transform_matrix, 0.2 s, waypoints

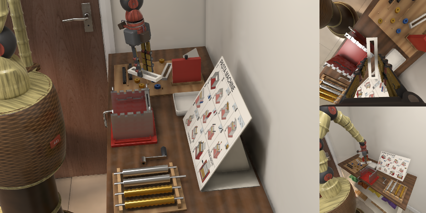R 437 301 203, 7 6 -100, 30 95 8, 33. Base. Camera 1177 -1131 1026, -37 77 -52, 91 40 -5
matrix: -0.950 0.304 0.069 0.437 0.308 0.950 0.059 0.301 -0.048 0.078 -0.996 0.203; gripper: 0.033
base: 0.000 0.000 0.000

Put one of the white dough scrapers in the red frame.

matrix: -0.886 0.456 0.084 0.421 0.461 0.886 0.051 0.256 -0.052 0.084 -0.995 0.230; gripper: 0.025
